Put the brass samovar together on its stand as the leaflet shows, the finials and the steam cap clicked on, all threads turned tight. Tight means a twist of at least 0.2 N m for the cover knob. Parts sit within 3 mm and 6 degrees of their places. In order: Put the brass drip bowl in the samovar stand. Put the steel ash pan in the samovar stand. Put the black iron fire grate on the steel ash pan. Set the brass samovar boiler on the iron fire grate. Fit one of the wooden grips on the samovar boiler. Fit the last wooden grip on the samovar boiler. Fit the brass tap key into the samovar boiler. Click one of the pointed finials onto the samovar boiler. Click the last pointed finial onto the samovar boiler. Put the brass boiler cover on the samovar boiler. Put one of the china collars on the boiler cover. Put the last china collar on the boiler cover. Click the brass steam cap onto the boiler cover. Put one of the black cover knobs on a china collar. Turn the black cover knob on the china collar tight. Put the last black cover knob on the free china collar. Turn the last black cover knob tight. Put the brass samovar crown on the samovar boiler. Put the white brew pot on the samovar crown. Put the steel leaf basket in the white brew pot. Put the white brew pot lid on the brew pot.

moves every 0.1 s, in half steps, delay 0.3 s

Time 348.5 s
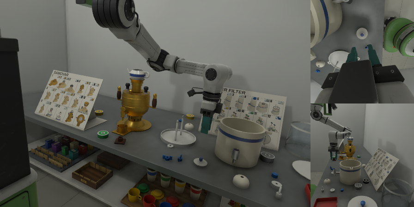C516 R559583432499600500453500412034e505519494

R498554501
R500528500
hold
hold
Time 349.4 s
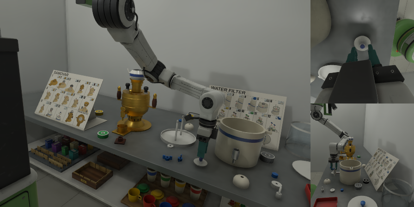C516 R559604432500600500453500412034e502527490

R502524499
R500512500
R500504500
hold
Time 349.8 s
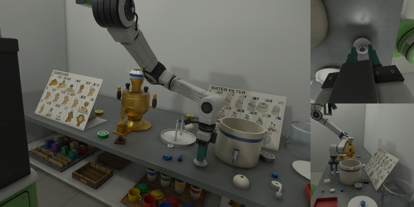C516 R559610432500600500453500412034e502528488

R500500500500500500466
hold
hold
hold
hold
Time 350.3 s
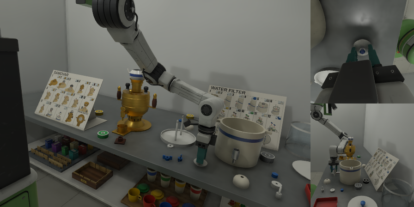C516 R559611432500600500453500412034e502529488

hold
hold
hold
R500480500
